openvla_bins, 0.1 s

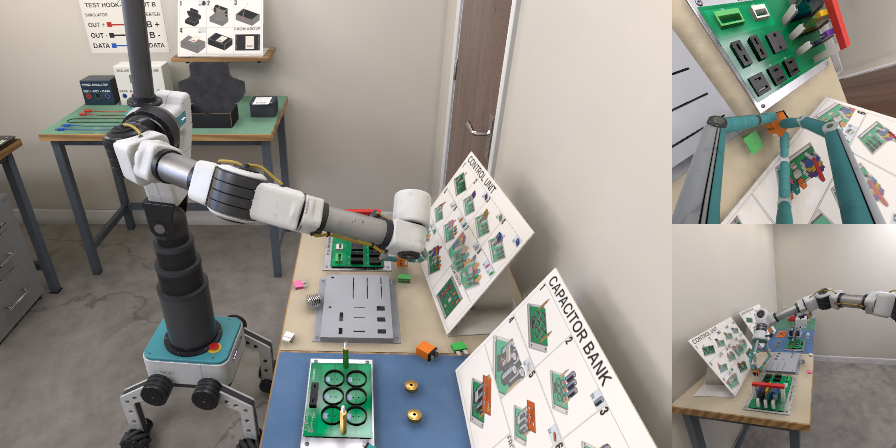R 172 81 1335, 5 38 92, 86 -48 16, 15, tips 0 -19 198, -1 -1 196, -18 11 199. Base. Camera 799, -2 -86 -51

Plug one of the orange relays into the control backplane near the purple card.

128 128 125 128 120 109 0 128 128 128 128 128 128 128 128 128 128 128 128
